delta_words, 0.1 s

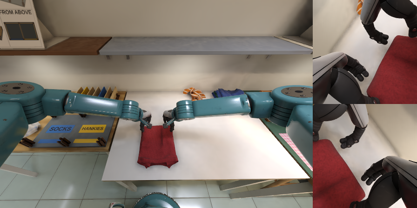R 70 510 326, 4 99 -13, -34 14 93, 51, tips 15 14 124, 21 79 125, 4 80 125. L -62 509 324, -5 99 -13, -34 -14 -93, 50, tips 15 -14 124, 21 -79 126, 4 -80 126. Base. Head 0 46. Camera 1339, 0 72 70, 100 0 0

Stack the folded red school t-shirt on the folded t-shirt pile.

R left 2 down 15 away 1 tipaway 0 open 1t500500500i500500500m500500500 L right 2 down 15 near 1 open 1t500500500i500500500m500500500 E500499
